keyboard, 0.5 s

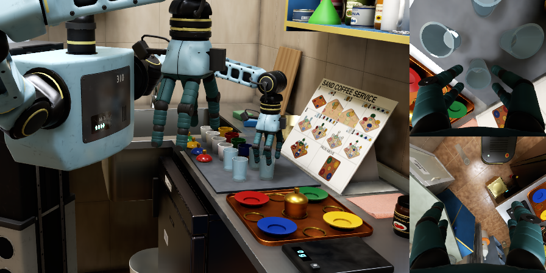R -19 191 732, 0 100 0, 37 0 93, 112, tips 19 -66 131, 19 66 131, -19 66 131, -19 -66 131. L 199 450 1427, 0 100 0, 47 0 88, 47, tips 19 30 131, 19 -33 131, -19 -34 131, -19 36 131. Base. Camera 526, 1 27 96, 100 -3 0

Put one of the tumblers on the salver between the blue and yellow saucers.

L> d1 f6 x18 thumb 0 -8 0 index 0 7 0 middle 0 7 0 ring 0 -7 0
